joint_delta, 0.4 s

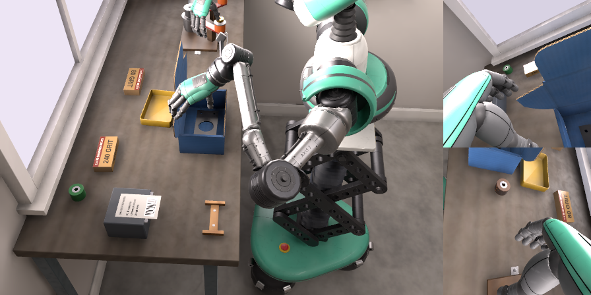R joints 65 57 -36 91 87 -103 -37, 487 -328 1009, -19 -25 -95, 41 86 -31, 78, tips 15 0 125, 21 93 126, 4 94 125, -12 94 122, -28 94 107. L joints 81 67 -48 136 64 -102 81, 432 212 1092, 10 -11 -99, -93 -37 -5, 87, tips 15 4 125, 21 -97 125, 4 -97 126, -13 -98 122, -28 -97 106. Torso joints 244. Base. Camera 202 1062 1905, 11 -66 -75, -98 -18 1

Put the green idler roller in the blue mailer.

R508417500422443604609501t500500500m500500500r500500500l500499500 L450546491392424589452499t500500500i500500500r500500500l500499499
